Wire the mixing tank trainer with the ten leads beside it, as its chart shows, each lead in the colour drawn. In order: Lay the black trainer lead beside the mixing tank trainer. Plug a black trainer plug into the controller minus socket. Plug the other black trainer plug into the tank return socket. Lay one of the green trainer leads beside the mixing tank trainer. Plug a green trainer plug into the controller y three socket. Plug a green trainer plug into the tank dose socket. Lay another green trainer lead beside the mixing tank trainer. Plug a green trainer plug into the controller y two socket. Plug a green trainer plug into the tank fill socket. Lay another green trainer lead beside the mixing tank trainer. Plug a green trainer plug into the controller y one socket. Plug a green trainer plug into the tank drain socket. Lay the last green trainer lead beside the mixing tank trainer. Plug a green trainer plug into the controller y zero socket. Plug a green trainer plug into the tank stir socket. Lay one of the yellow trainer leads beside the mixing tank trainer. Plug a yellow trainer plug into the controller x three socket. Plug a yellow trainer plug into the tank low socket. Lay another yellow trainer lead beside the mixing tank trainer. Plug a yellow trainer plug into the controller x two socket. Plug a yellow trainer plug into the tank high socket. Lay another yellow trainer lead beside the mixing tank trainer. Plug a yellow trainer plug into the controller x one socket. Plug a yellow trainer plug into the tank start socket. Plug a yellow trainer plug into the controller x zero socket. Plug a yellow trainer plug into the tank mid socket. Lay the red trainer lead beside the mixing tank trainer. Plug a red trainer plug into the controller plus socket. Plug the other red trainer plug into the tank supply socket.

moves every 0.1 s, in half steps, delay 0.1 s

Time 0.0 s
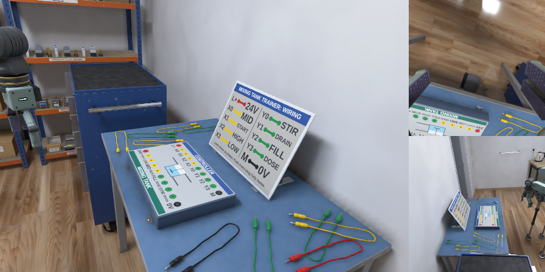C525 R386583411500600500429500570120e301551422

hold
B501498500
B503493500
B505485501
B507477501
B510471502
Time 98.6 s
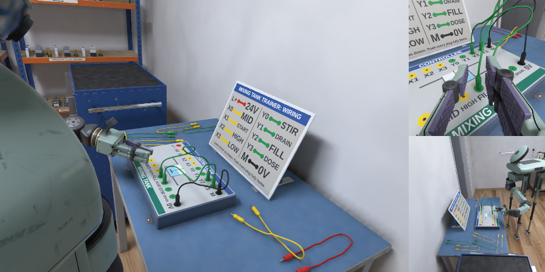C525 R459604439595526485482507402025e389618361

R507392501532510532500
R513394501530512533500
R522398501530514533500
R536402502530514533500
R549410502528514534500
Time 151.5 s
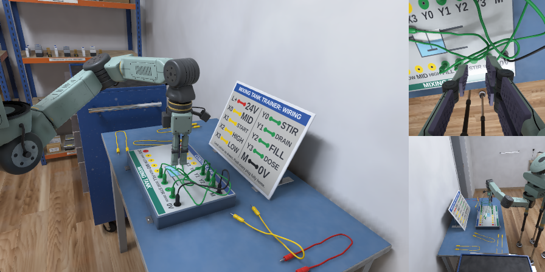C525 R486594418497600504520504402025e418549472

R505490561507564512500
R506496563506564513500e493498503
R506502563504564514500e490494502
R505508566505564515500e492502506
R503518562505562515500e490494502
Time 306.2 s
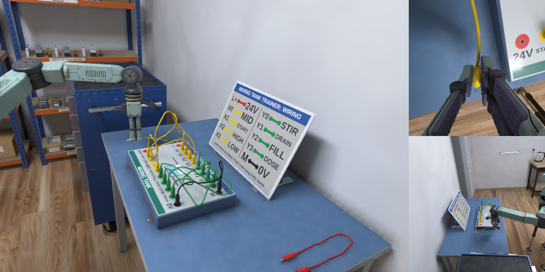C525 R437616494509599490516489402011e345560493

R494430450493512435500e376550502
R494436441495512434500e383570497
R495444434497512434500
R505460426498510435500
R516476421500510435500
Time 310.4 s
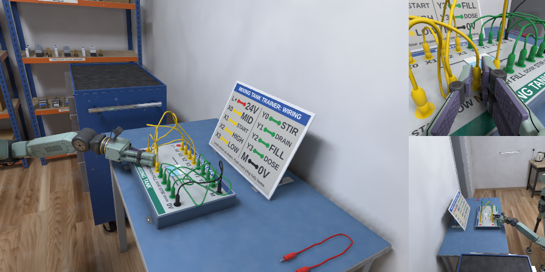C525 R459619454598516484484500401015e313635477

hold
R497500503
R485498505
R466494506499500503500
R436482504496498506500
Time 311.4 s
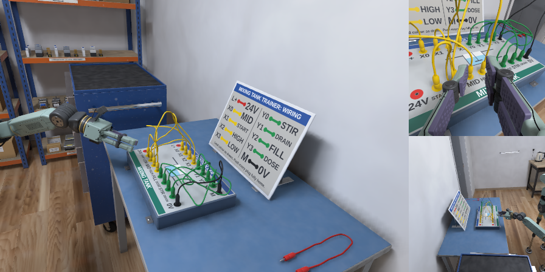C525 R442603453593533486491483402025e302617481

R514380502474484544500
R520380506475482542500
R533390512476480541500
R547396518476478541500
R566424526481478537500
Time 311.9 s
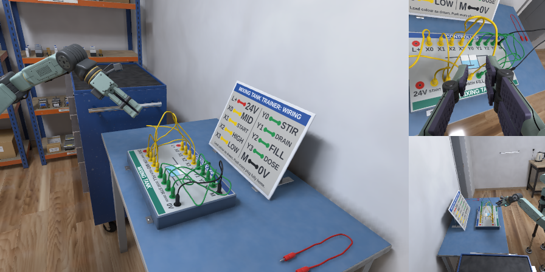C525 R448573456576564488518461410025e322575494

R577448536485478531500
R566474532493486518500
R545490524499494507500
R522498515
R508502508
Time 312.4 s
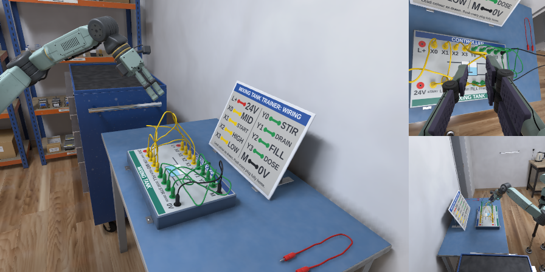C525 R463562462564577489537458417025e345554491

hold
hold
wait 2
B501499500
B501497500
B501495500
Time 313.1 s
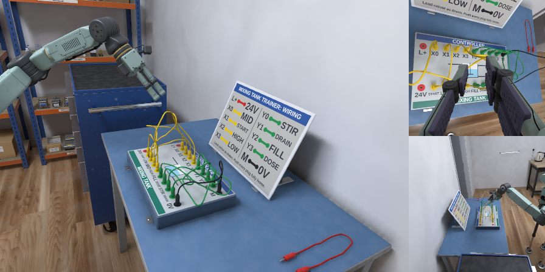C525 R464563463564576490536458417025e345554491

B501492500
B502488500
B502485500
B503482500
B503480501
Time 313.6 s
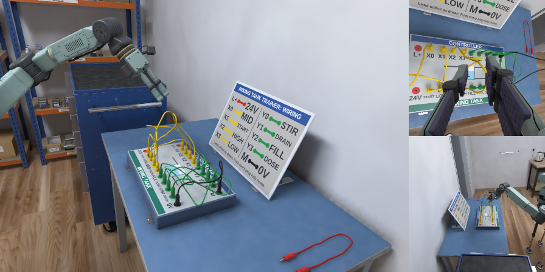C525 R468563460564576490536458417025e349554488

B504477501
B504475500
B505472500
B505470501
B505468501
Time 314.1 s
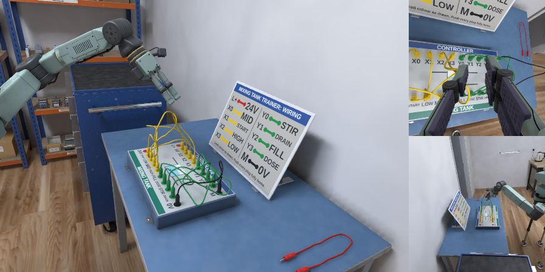C525 R477563454564576490537458417025e360554481

B506465500
B506463500
B506462501
B506460501
B507458501
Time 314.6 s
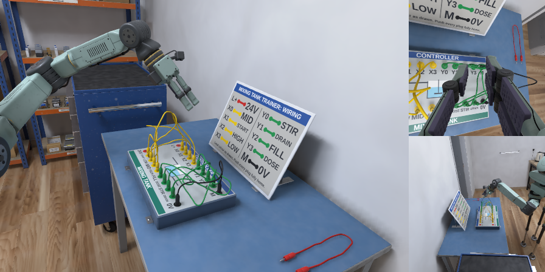C525 R493563443564576490537458417025e374554470

B507457500
B508456501
B508455501
B507454501
B507454500
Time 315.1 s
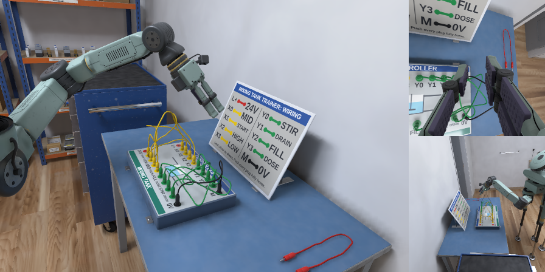C525 R512563430564576491537458417025e393554457

B507453500
B508454501
B508454501
B508453501
B507453501
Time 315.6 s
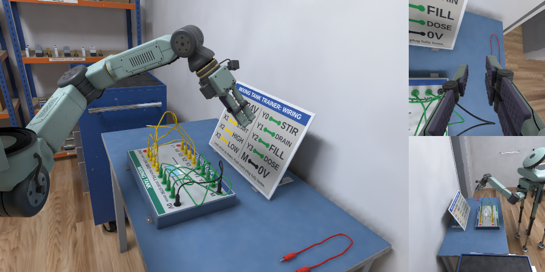C525 R532563416564576491537458417025e413554443

B507455501
B508455501
B508456500
B507457500
B506458501
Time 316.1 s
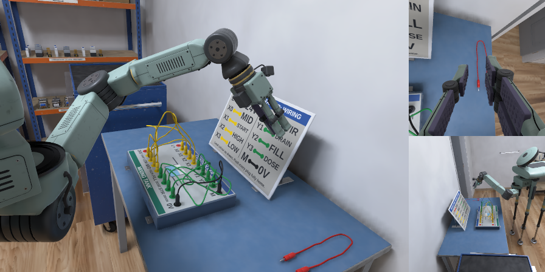C525 R550563403564576491538458417025e433554429

B506461501
B506462501
B506464500
B506466500
B506468500
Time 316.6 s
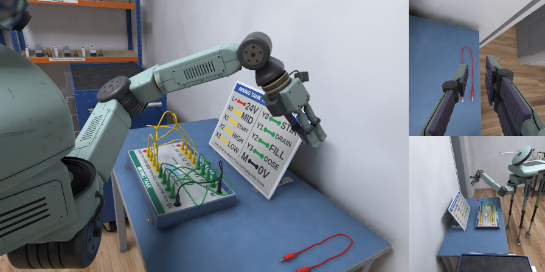C525 R569563390564576491538458417025e450554417

B505470501
B504472501
B504474501
B504477500
B503481500
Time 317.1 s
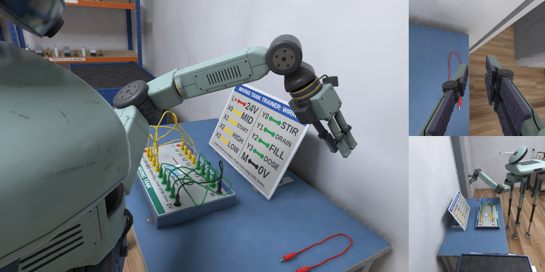C525 R582563382564576491538458417025e463554408

B503484500
B502486500
R500500500 B502488500
B501491500
B501495500
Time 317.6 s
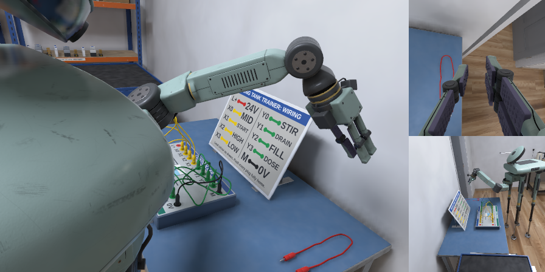C525 R589563377564576491538458417025e470554403

hold
hold
hold
hold
R505514502
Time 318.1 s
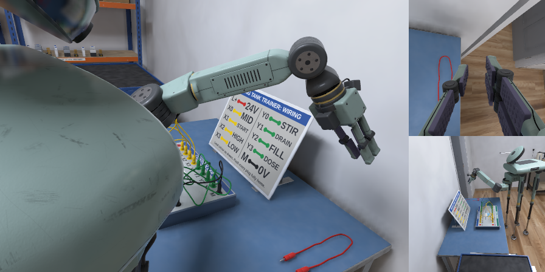C525 R590563376564576491538458417025e471554402

R513530505499498503500
R523556507494488516500
R531580510489478529500
R536596513487470541500
R539602514487464545492
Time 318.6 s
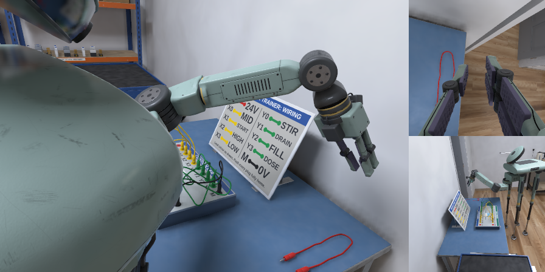C525 R594574378556582492549459423025e477554402

R541608513489460549500
R541606513492458547500
R541610515497456547500
R540608515501458543500
R537606514503466536500
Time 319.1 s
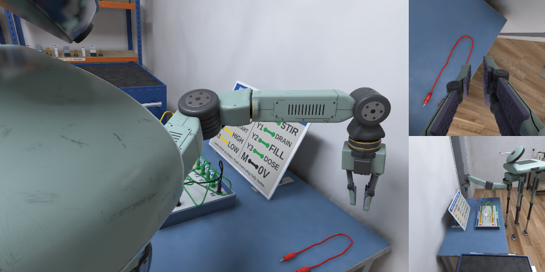C525 R605601382519598497585481451017e504554394

R532594512504476524500
R519572509504486514500
R509544505
R501520502
hold
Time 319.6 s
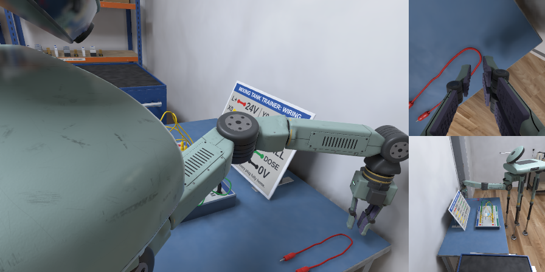C525 R611623385499600500595501468017e521563386

hold
hold
hold
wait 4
R502512499
R505524498
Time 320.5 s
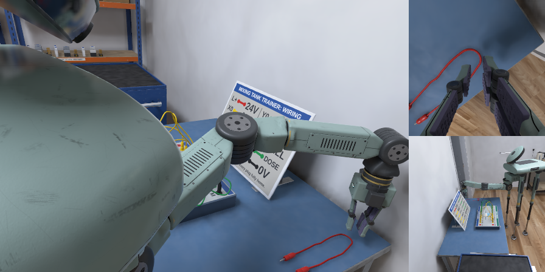C525 R611624385500600500595500468017e521564387

R508540499
R508548499499500498500
R506544499
R502532499
R500514500
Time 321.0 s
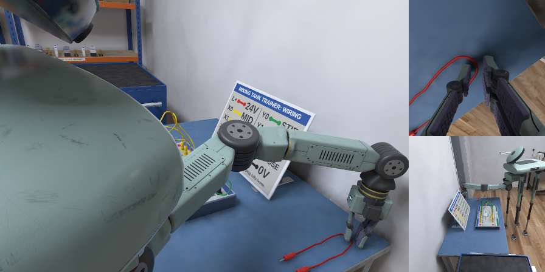C525 R613634384500600500595500468017e522569387

R500504500500500500483
hold
hold
hold
hold
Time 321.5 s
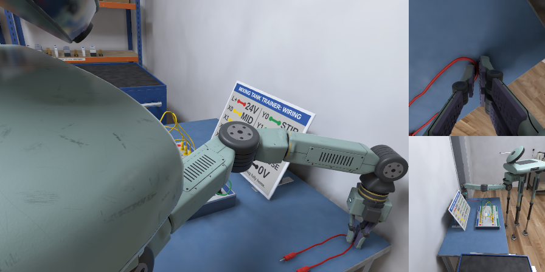C525 R613635384500600500595500468006e523569387

hold
hold
hold
hold
hold
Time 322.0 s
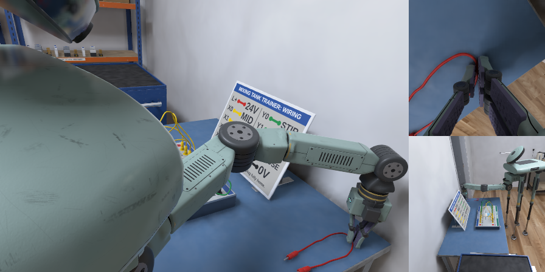C525 R613635384500600500595500468003e522569387

hold
R497492499
R495480498
R489460496
R484442494500502500500
R474426490500516500500
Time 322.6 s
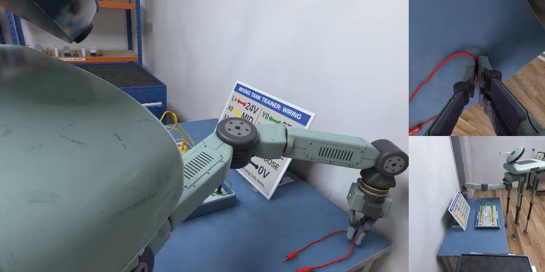C525 R611629384500600500595500468003e521567387

R464418487500534500500
R448410481502550499500
R435404476503562497500
R422410471506568493500e423456528
R410416463509572490500e408468534
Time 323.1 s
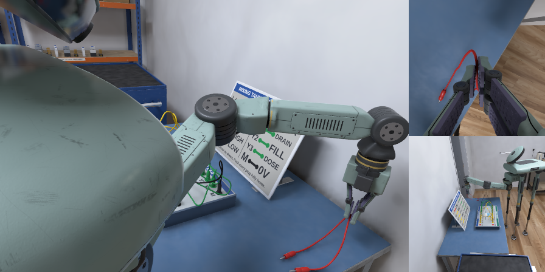C525 R599606379504600502574498433003e510555391

R399426459514570487500e403492538
R391428456517570484500e396500537
R388434455520570485500e394496527
R388436453522570486500e396492517
R389436451527568486500e405496511
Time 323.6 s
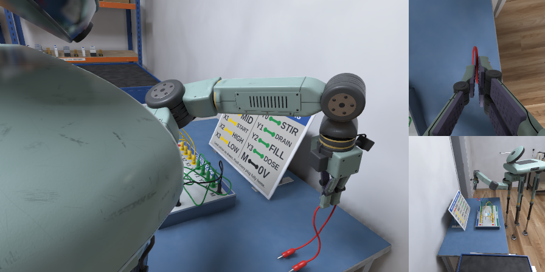C525 R574589368519598510526504404003e483550399

R391432450531568486500e414500507
R396430452534566487500e418492497
R395426450536564488500
R402424451533550490500
R410426454527538492500
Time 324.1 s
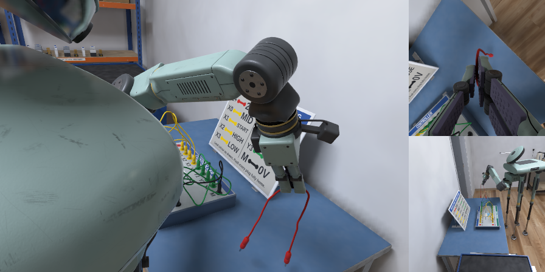C525 R546571355541589521470534411003e459549400

R421436460517522495500
R435446467507508495500e463476481
R449454474e465474480
R460462478e478478484
R472474486e481482487
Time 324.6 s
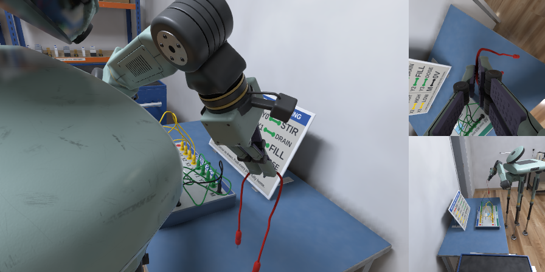C525 R525554344550583525458549424003e449544395

R483484492e479486487
R494492496e486492493
hold
hold
R500500500
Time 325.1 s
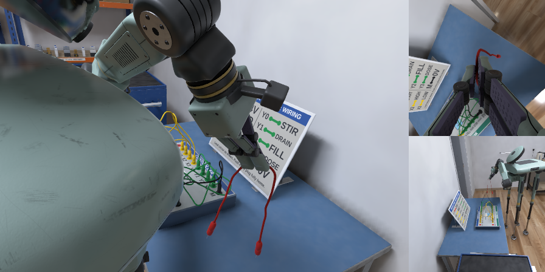C525 R522551342550583525458548423003e445541393

hold
hold
B500501500
B500503500
B499505500
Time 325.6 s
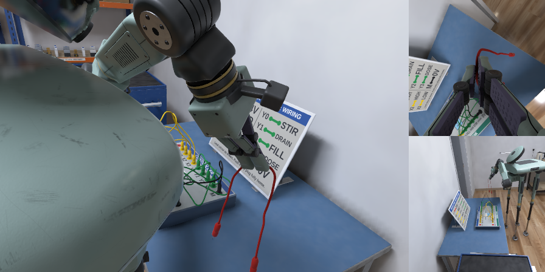C525 R522551342550583525458548423003e445541393

B499508500
B499511500
B499514500
B498516500
B498518500
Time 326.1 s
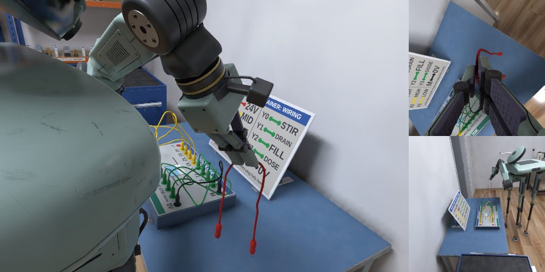C525 R518551346550583525458548423003e441541396

B497521500
B497524501
B497526501
B497529500
B497530500
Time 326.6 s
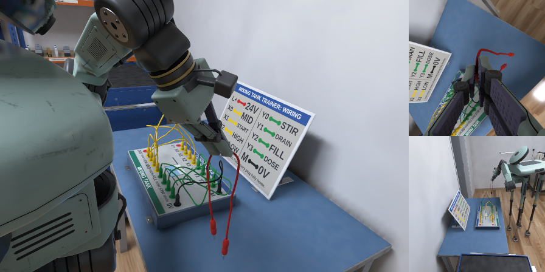C525 R508551353550583525458548423003e432541403

B497533500
B496535500
B496536500
B496537501
B496540501
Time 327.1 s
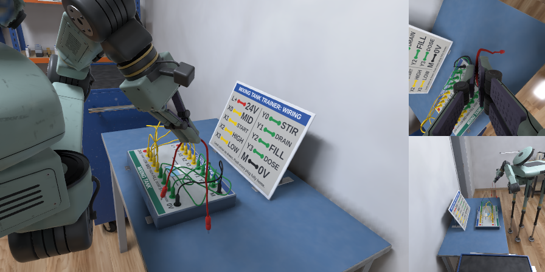C525 R495551363550583525458548423003e418541414

B495541500
B495543500
B495543500
B495544501
B495545501
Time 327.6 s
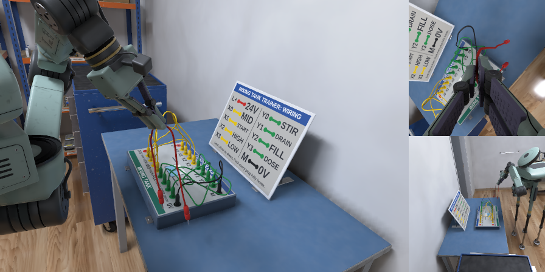C525 R476551378550583525458548423003e400541427

B495545500
B495547500
B495548500
B495548501
B494547501
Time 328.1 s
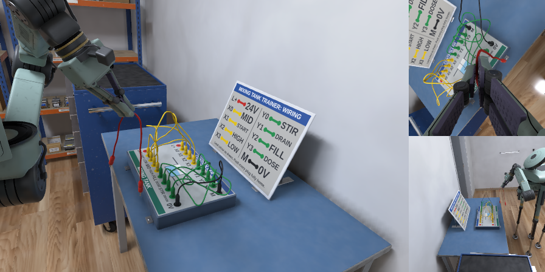C525 R456551393550583525458548423003e380541442

B494547500
B495547500
B495546500
B495546501
B495545501
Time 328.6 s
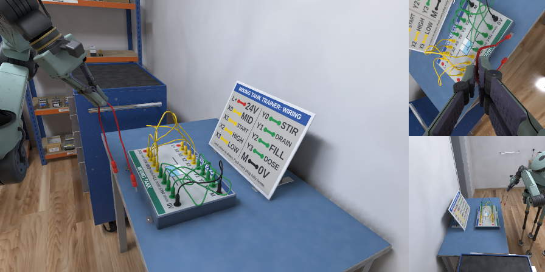C525 R436551409550583525458548423003e360541457

B495544500
B495543500
B495542500
B496540501
B496538500
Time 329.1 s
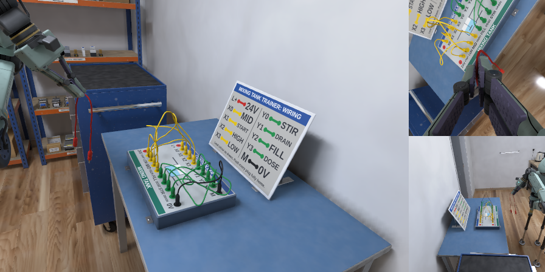C525 R417551423550583525458548423003e341541472

B496538500
B496536500
B496534501
B496532501
B497530500
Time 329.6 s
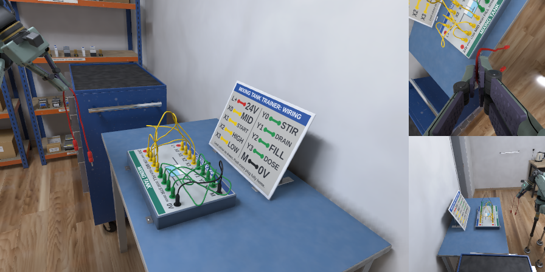C525 R402551434550583525458548423003e325541484

B497527500
B497525500
B497523500
B498521500
B498518500
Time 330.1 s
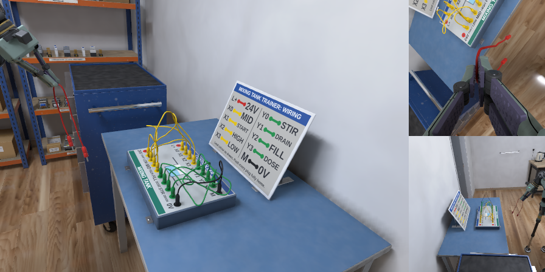C525 R391551443550583525458548423003e314541492

B498516500
B499513500
B499510501
B499508501
B499505500
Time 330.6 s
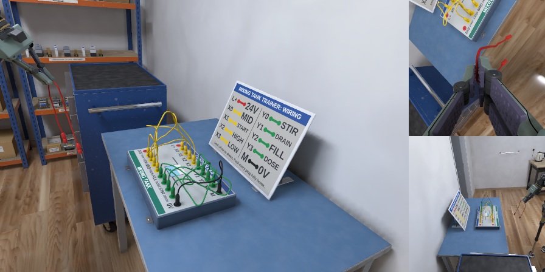C525 R385551447550583525458548423003e307541497

hold
hold
hold
hold
hold
